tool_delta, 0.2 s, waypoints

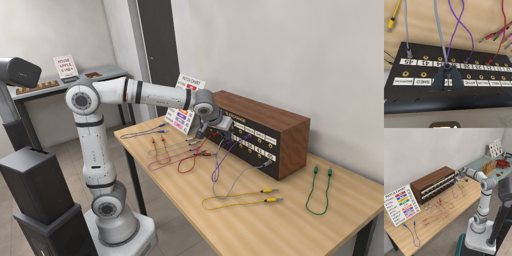R 86 481 912, 36 82 44, -77 -1 64, 13. Base. Camera 682, -5 43 90, 99 11 0

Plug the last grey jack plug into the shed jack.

R483448502518500525487 B500500500
